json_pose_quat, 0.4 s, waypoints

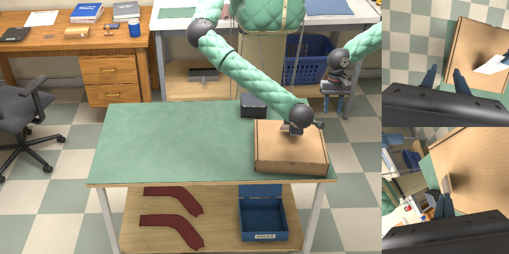R 789 0 159, -70 7 -71, 70 -7 -71, 0. L 741 165 184, 27 -3 -96, -10 -100 0, 40. Base. Camera 2058 -354 1165, -78 -3 -62, -1 100 -4
{"right": {"position": [0.789, 0.000, 0.159], "rotation": [0.282, -0.686, -0.620, 0.257], "gripper": 0.000}, "left": {"position": [0.741, 0.165, 0.184], "rotation": [0.008, 0.990, -0.049, 0.135], "gripper": 0.040}, "base": [0.000, 0.000, 0.000]}

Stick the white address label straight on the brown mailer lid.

{"right": {"position": [0.803, -0.001, 0.137], "rotation": [0.282, -0.685, -0.619, 0.262], "gripper": 0.001}, "left": {"rotation": [0.007, 0.989, -0.049, 0.136]}}
